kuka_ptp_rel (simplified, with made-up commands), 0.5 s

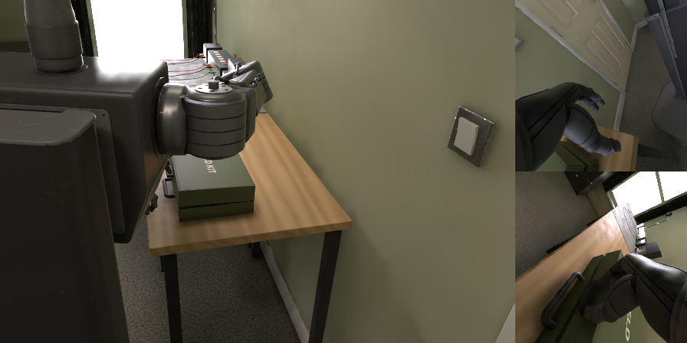R joints 85 10 -116 90 39 -69 77, 548 -3 895, 12 -33 -94, 95 32 1, 26, tips 12 11 105, 13 62 105, 5 37 62, -8 34 56, -17 33 50. L joints 71 38 -98 129 83 -48 -32, 279 0 937, 3 -5 -100, 45 89 -3, 59, tips 13 -4 105, 20 -75 105, 5 -75 106, -9 -34 56, -18 -33 50. Torso joints 782. Base. Camera -505 -296 1485, 87 3 -49, 5 -100 4

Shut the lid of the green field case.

R: PTP_REL {A1 -0.59, A2 -0.29, A3 -0.17, A4 -0.56, A5 -0.47, A6 0.20, A7 0.21}
R: GRIP(13.0)
R: SET_thumb({thumb_x 0.6, thumb_y 4.8, thumb_z -0.3})
R: SET_index({index_x -0.2, index_y -4.6, index_z -0.8})
L: GRIP(58.3)
